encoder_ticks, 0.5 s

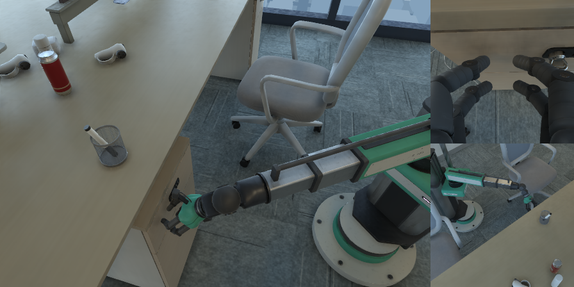R joints 9 112 112 -30 -56 135, 865 -233 614, 49 -49 -72, -71 -70 0, 26, tips 19 -22 146, 18 21 147, -18 22 147, -18 -22 146. Torso joints 461. Camera 954 222 1428, -32 -60 -74, -88 48 -1
2152,112,112,1712,1412,3587,26,19,-22,146,18,21,147,-18,22,147,-18,-22,146,461

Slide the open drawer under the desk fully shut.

2108,81,81,1687,1390,3632,74,18,-46,147,18,46,147,-18,46,147,-18,-46,146,461
